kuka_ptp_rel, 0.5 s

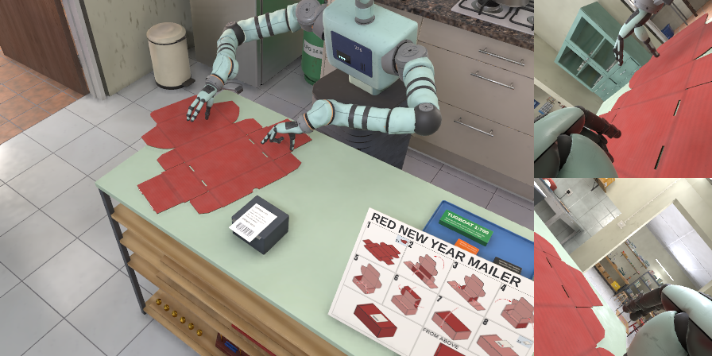R joints 65 59 -44 101 39 -53 64, 694 -185 73, 52 9 -85, 81 26 52, 81, tips 13 -10 103, 18 89 104, 3 90 105. L joints 90 67 -76 114 61 -41 58, 581 80 56, 23 -19 -95, -71 64 -30, 60, tips 13 11 103, 13 -88 104, 5 -37 63. Torso joints 141. Base. Camera 1414 921 1102, -48 -51 -71, -73 68 1

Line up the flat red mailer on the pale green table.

R: PTP_REL {A1 6.57, A2 -19.01, A3 2.97, A4 -31.35, A5 -28.25, A6 9.07, A7 8.84}
R: GRIP(80.4)
L: PTP_REL {A1 1.22, A2 0.75, A3 -1.61, A4 3.06, A5 3.59, A6 -0.79, A7 -2.33}
